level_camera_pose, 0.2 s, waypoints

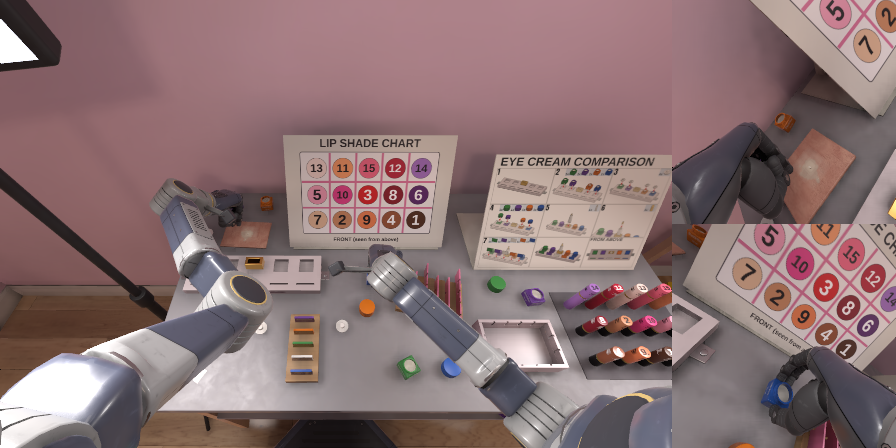R 96 700 371, 0 100 0, 11 0 99, 31, tips 15 24 124, 24 70 125, 6 70 125, -10 40 59, -21 40 53. L -271 679 520, 0 100 0, -39 0 -92, 0, tips 21 -44 80, 17 -48 124, 6 -43 74, -10 -40 66, -23 -39 60. Base. Head 0 53. Camera 730, 0 80 60, 100 0 0
R524675343500600500511500599031t500500500i500500500m500500500r500500500l500500500 L432670380500600500461500408000t500500500i500500500m500500500r500500500l500500500 B500500500 E500500

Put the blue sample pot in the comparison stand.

R522671343500600500510500599016t501514497i499493499m500494498r500501499l500500499
